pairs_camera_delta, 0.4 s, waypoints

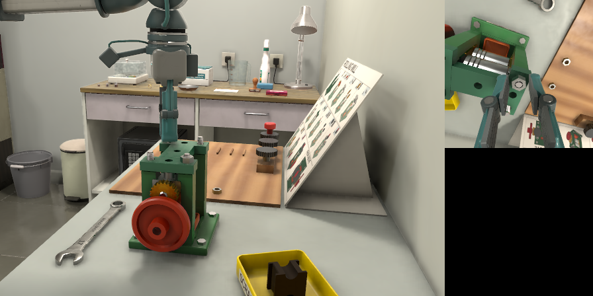R -91 -31 704, -3 96 28, -23 -28 93, 25. Base. Camera 336, 3 -96 -28

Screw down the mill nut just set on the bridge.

position x=+0 y=+0 z=+0 rotation rx=+1.3 ry=-47.3 rz=-13.8 | base forward=+0 left=+0 turn_left=+0.0
